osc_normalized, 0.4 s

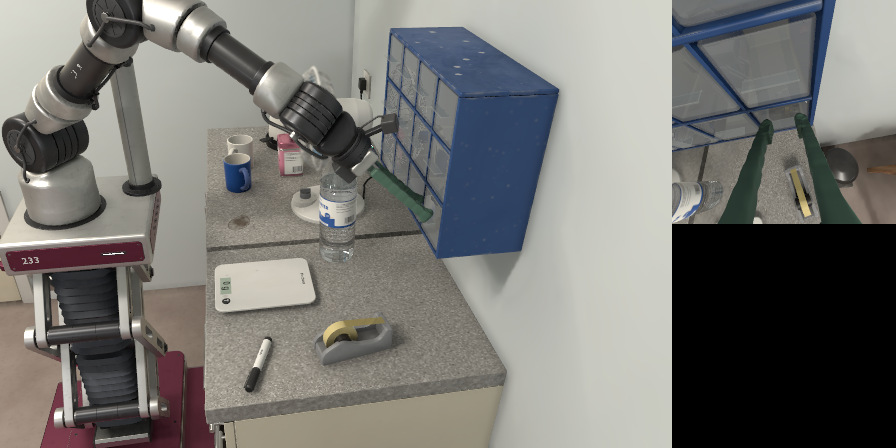R 396 684 329, 0 73 -68, 100 0 0, 34. Camera 1214 371 827, -83 17 -53, 18 98 3

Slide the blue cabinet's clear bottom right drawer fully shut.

[0.002, -0.394, 0.075, 0.003, -0.004, -0.004, -0.94]
